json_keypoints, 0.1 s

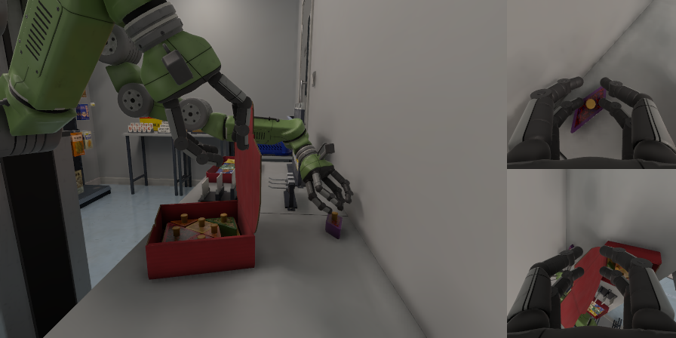R 540 -210 1029, 37 38 -85, -80 -33 -50, 24, tips 18 -20 146, 18 20 147, -18 20 147, -18 -20 146. L 738 123 837, 51 -56 -66, -74 -68 0, 24, tips 18 20 147, 18 -20 146, -18 -20 146, -18 20 146. Base. Camera 654 -579 1083, -19 96 -23, 98 20 1
{"right": {"points": [495.4, -255.1, 1130.9, 557.8, -202.8, 1040.0, 522.8, -217.3, 1018.2], "thumb": [18.4, -19.8, 146.3], "index": [18.4, 20.0, 146.7], "middle": [-18.4, 20.5, 146.5], "ring": [-18.4, -20.3, 146.5]}, "left": {"points": [676.5, 189.8, 915.6, 721.7, 108.2, 836.9, 754.0, 137.9, 836.9], "thumb": [18.4, 20.0, 146.6], "index": [18.4, -19.9, 146.4], "middle": [-18.4, -20.2, 146.4], "ring": [-18.4, 20.2, 146.5]}, "base": [0.0, 0.0, 0.000]}

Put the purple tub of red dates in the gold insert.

{"right": {"points": [495.8, -254.9, 1130.8, 558.2, -202.7, 1040.0, 523.0, -217.2, 1018.1], "index": [18.4, 19.9, 145.9], "middle": [-18.4, 20.6, 147.1], "ring": [-18.4, -20.4, 146.4]}, "left": {"points": [676.7, 189.7, 900.4, 722.0, 108.2, 821.8, 754.3, 137.9, 821.8], "thumb": [18.4, 19.5, 146.8], "index": [18.4, -19.4, 146.5], "middle": [-18.4, -19.8, 146.7], "ring": [-18.4, 20.0, 146.6]}}
